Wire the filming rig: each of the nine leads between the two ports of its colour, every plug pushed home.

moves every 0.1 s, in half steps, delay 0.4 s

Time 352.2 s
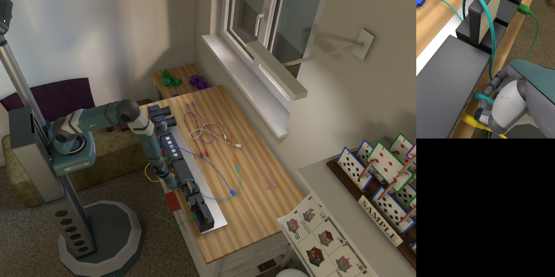C549 R470882506514581558534551421003t517534606i518559608m506544570e427741499

Rm500500502
Rm500500502
hold
Rt500505499i500495500
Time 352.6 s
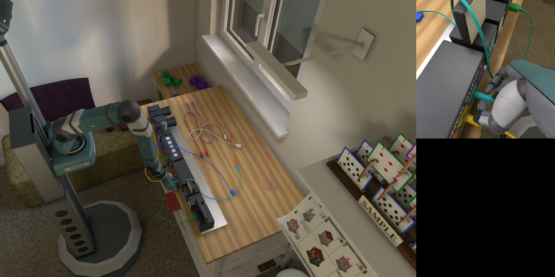C549 R470882506528576558532550419006t517532607i518562608m506543572e428742499

R502500499
R502502496t500504500
Rt500499500i500499500
Rt502507496i502491495m500500499
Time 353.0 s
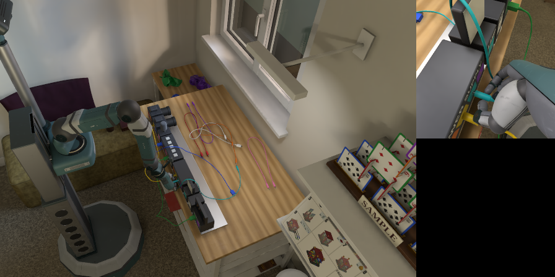C549 R470883506528576558532550419006t517532607i518562608m506543574e428743499

Rt503517489i504483489m500500497
Rt503524484i505478483
Rt503523484i505479484m500500497
R500500500502502499500t503523484m500500497
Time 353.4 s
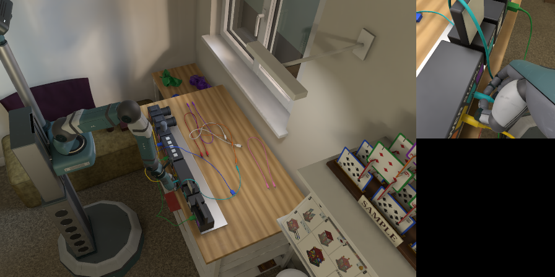C549 R470883506528576558532550419001t517535607i518558608m506543574e428743499

Ri505478484m500500497
R502500499500500500500t503523484m500500497
Rt503524483m500500497
hold
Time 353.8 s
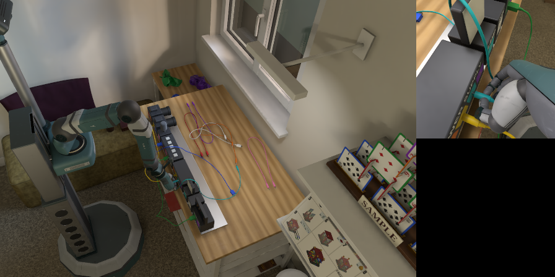C549 R470883506528576558532550419000t518536606i519556607m507543571e428743499

R501500502501500502500t504525482i506477482m500500497
R504498502501500510500
R507496502500500518500
R508496503500500516500m500501498
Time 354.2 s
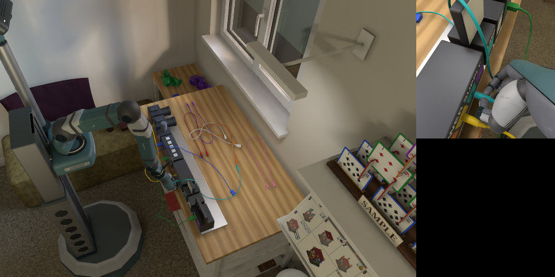C549 R470883506529576558532550419000t517537606i519556608m507544567e428743499

R511498504502502509500
R514498504502504506500
R514498504503504503500
R514498504501502502500
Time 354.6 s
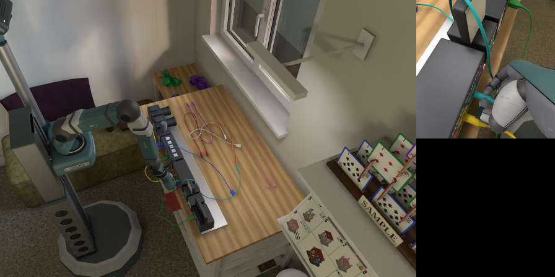C549 R470882506522578559527553420000t517537606i519556608m507544564e427742499

hold
hold
hold
R500500500500500500500
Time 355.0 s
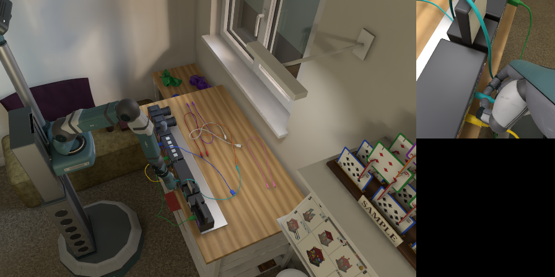C549 R470882507520578559523555420000t516537606i519556608m507545563e427741500

hold
hold
hold
R500500500
hold
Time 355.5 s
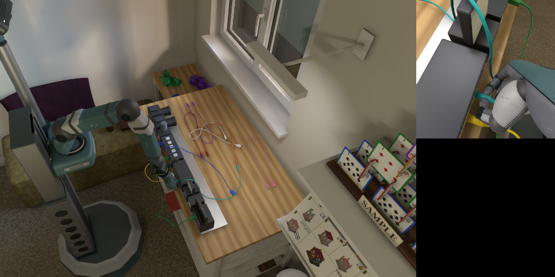C549 R471882507520578559523555420000t516537606i519556608m507545563e427741500

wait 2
Rt505524483i506477483
Rt503516489i503485489m500500503
Rt501502498i500500497m500500506
Rt501491501i499510500m499501508
Rt500489502i498512500m500500506
Rt500488503i498512501m500500503
Rt500495500i499505500m500500502
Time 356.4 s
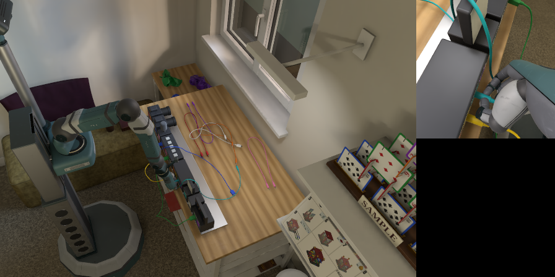C549 R471882507520578559523555420000t517537606i519556608m507544563e427741500

Rt500499499i500501500m500499503
R500498500i500498500
R503494497t500501499
R502488493500502500500
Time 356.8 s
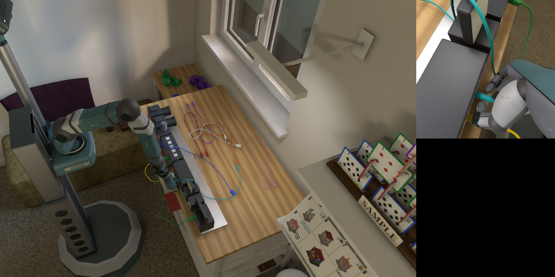C549 R471882507520578559523555420014t517527608i517567608m506544571e427741500

R495476488500504500500
R487466485500504500500
R479454482500504500500
R471446483
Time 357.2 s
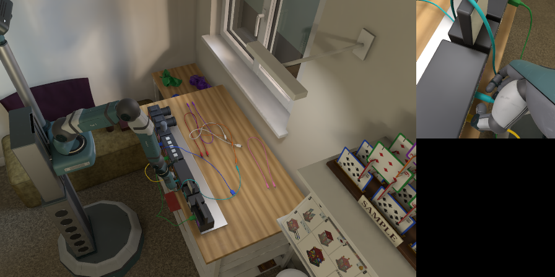C549 R471882507520578559523555420014t517526607i517567608m506543574e427741500

R475436496497494497500
R485430513495482497500
R503430537492468497500
R520434557489456494500
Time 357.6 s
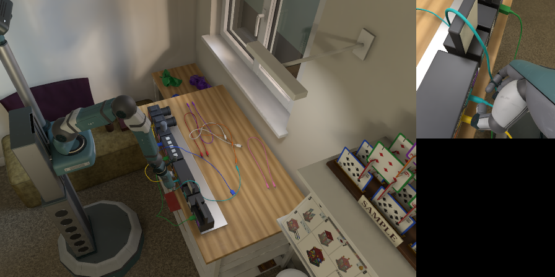C549 R469874503522578558521555419014t517527606i517567608m506543574e423734498

R531448569488448492500
R534464574486446491500
R536476577486446491500
R536484580486446491500
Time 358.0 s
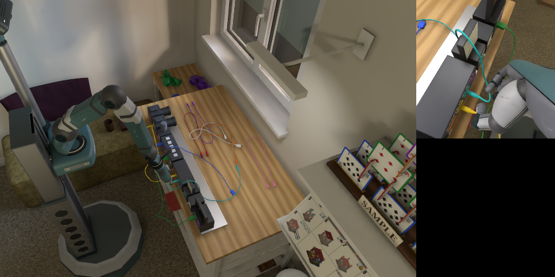C549 R465860506517580558532551420014t517527606i517567608m506543574e414722499

R534488582485446489500
R534490582485448489500
R536488583485448486500
R536488583485448486500
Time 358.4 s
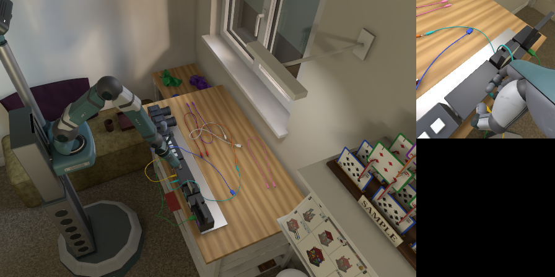C549 R472851520500585552564540435014t517527606i517567608m506543574e410718507

R534488584484448488500
R534488584484450485500
R536488586484450485500
R533488586483450483500
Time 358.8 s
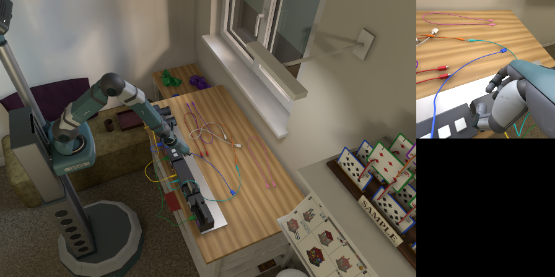C549 R479849537489591539588527462014t517527606i517567608m506543574e411720515

R534486587483450483500
R534488587483452483500
R534486590484452482500
R534484590484454482500
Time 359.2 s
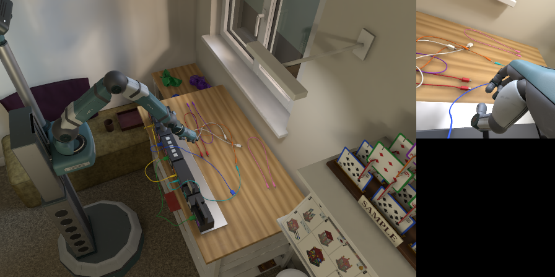C549 R486847551486596525598516492014t517527606i517567608m506543574e413724523

R531484584485460483500
R529482576490468485500
R522484558494478490500
R512490538496486493500
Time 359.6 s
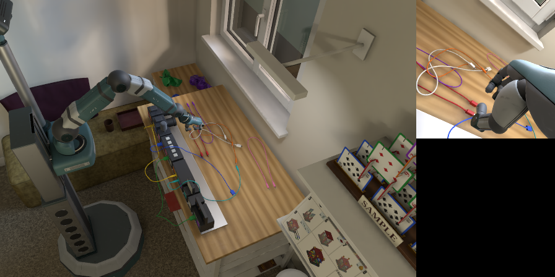C549 R495844572494600505595504532014t517527606i517567608m506543574e414729531

R505496517
hold
R500500500500500500500
hold
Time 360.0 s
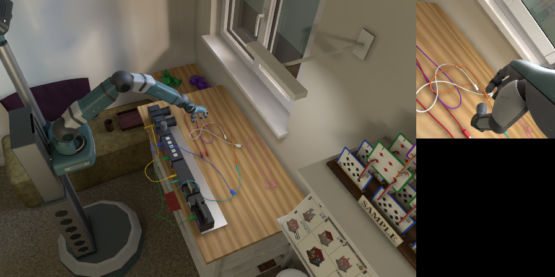C549 R501841587504600495584499554014t517527606i517567608m506543574e415735538

hold
B501500499
B505500490
B511500475
R504502499 B519499458
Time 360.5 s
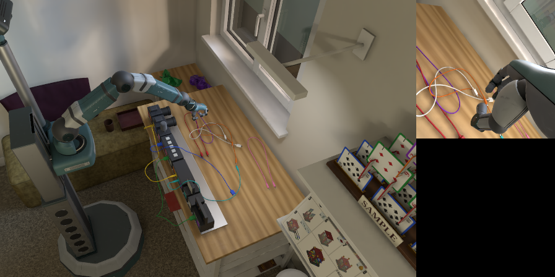C549 R502840589505600494583499556014t517527606i517567608m506543574e415736539

B525499445
R504502499 B529498437
R502500499 B531498432
B531498433
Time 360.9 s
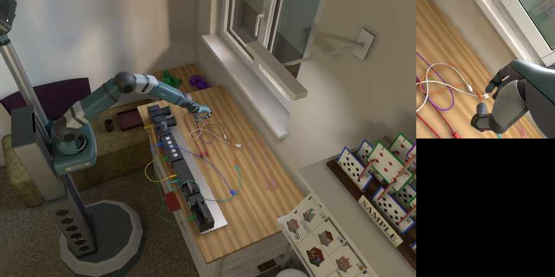C549 R509840582505600494585498552014t517527606i517567608m506543574e418736537

B529498437
B525499446
B519499459
R496498501 B512499474
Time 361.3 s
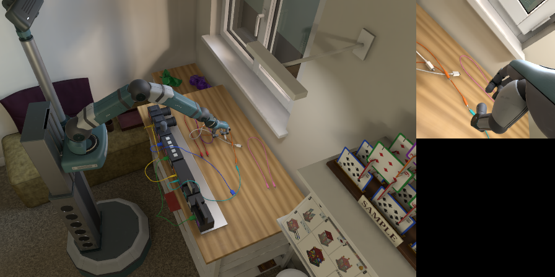C549 R535840551504600493594499535014t517527606i517567608m506543574e436736525

R497498503 B505500489
hold
R498498501
R500500500
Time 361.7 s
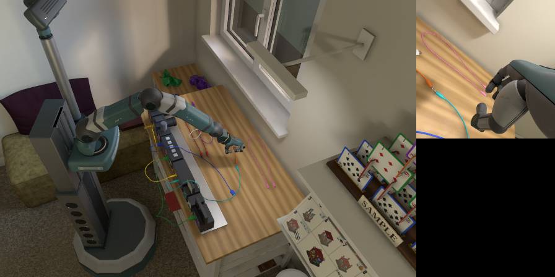C549 R550840524503600493598499520014t517527606i517567608m506543574e449736512

hold
hold
R500502500
R502518506
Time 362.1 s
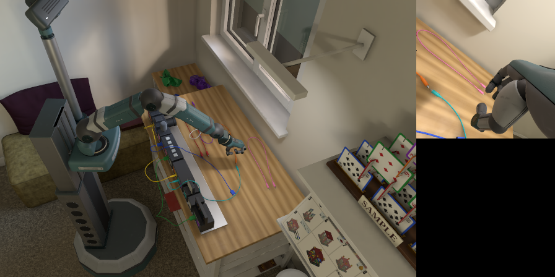C549 R551840523503600493598499520014t517527606i517567608m506543574e451736511

R508540512500498500500
R513570521500496500500
R517598528500496500500
R519612534500496500500
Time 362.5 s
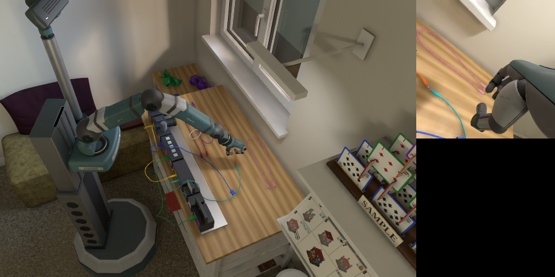C549 R551840523503600493598499520014t517527606i517567608m506543574e451736511

R519614534500496500500
R518608532500496497500
R517596528500496497500
R512568519
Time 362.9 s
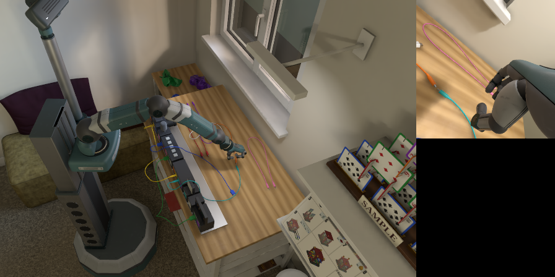C549 R554858528502600493598499522014t517527606i517567608m506543574e456747513

R506542513500498500500
R504520507
hold
hold
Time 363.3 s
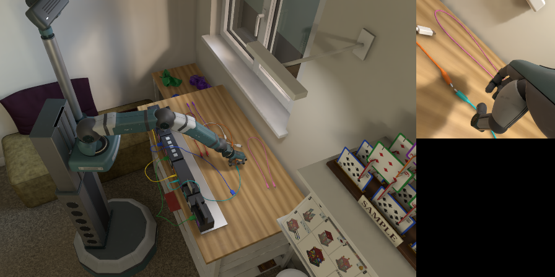C549 R557878534503600493597499525014t517527606i517567608m506543574e461769516

hold
hold
hold
R501508504502502499500
R505520509503504500500
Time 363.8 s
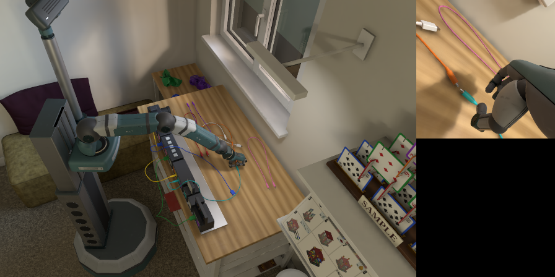C549 R558883536503600493597499526014t517527606i517567608m506543574e461776517

R508532512506506500500
R509536513506506500500
R505534509
R501530504503502500500
R500522503
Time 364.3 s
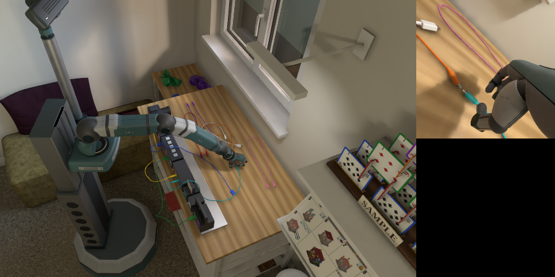C549 R559886537503600495597499524014t517527606i517567608m506543574e461779517

R500514500
hold
hold
R500500500
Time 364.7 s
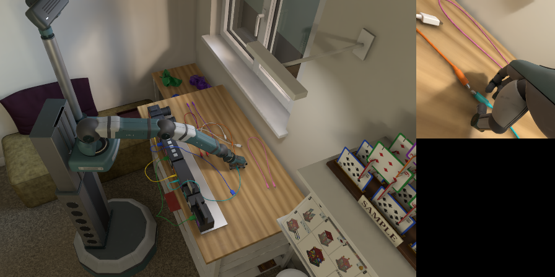C549 R560893539502600497598499522014t517527606i517567608m506543574e461789518

hold
Rt500504500i500495500
hold
Ri500495500
Rt500503500i500495500
Ri500495500
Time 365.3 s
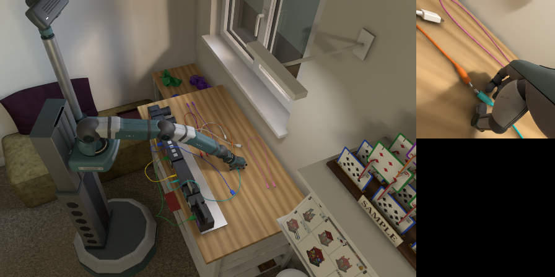C549 R560895539502600497598498521014t517527606i517567608m506543574e460791518

Rt500502500i500495500
Rt501503500i501495500
Ri501495500
Rt500503500i501495500
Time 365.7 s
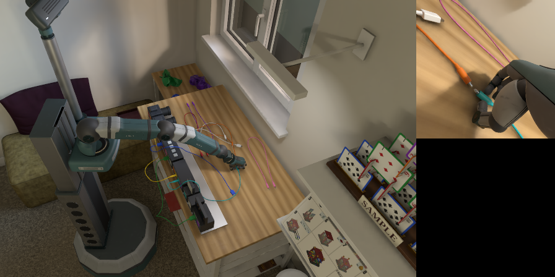C549 R560895539502600497598498521006t517531607i518561608m506543574e460791518

Rt500500499i500499499
Rt500502498i500497497m500500498
Rt500503498m500500497
Rm500500497
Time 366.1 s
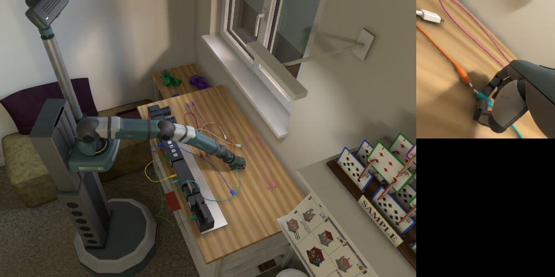C549 R560894539502600497598498521001t518534607i519556608m506543574e460791518

R502500499504506502500t500504498i501495498m500500497
R502500499510514502500m500500497
R500500497515522502500m500500497
R499502498521528503500m500500497
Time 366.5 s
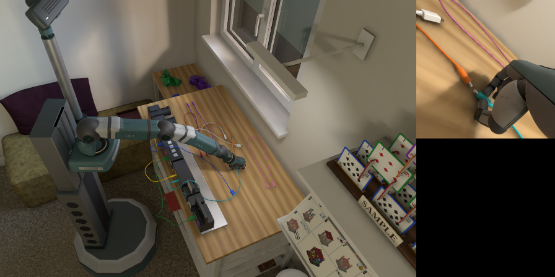C549 R560895539502600497598498521000t518534606i519555608m507544572e460791518

R499502498524532503500
R497502497525532502500m500500497
R499502496526532499500
R497502497526532496500t501503499m500500497
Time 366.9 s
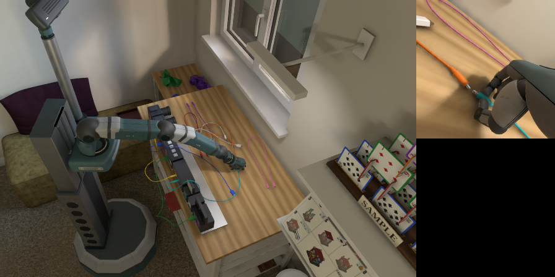C549 R560895539501600506600499509000t518535606i519555608m507544568e460791517

R497504497527532495500
R497504497527530495500
R497504497527528492500m500501499
R497504497528528489500
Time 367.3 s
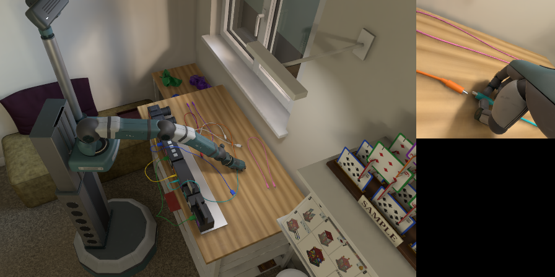C549 R560895539504597524599499485000t517535606i519555608m507544565e461789517

R496504498529526488500
R496506498528524486500
R496506498523518487500
R497504500516512491500
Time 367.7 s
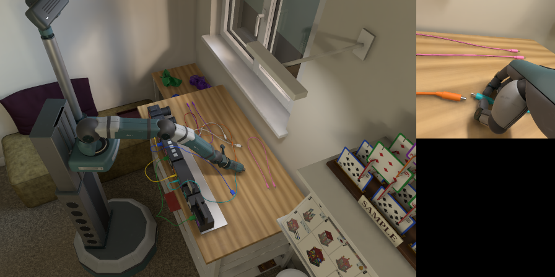C549 R560895540517590541593500463000t518534606i519555608m507544563e461787516

R499504498509506495500
hold
hold
Rt500505498i501494497
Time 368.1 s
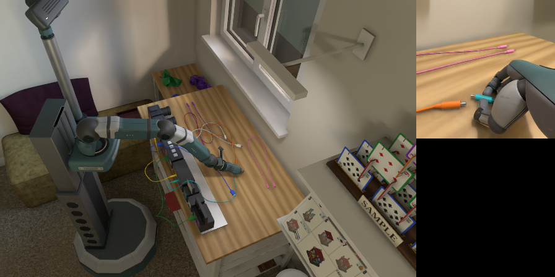C549 R560895540532578553586500449000t518534606i519555608m507545563e461788516

Rt501509496i502491495m500500501
Rt501512494i502489493
Ri502488493m500501500
Rt501513494m500500499
hold
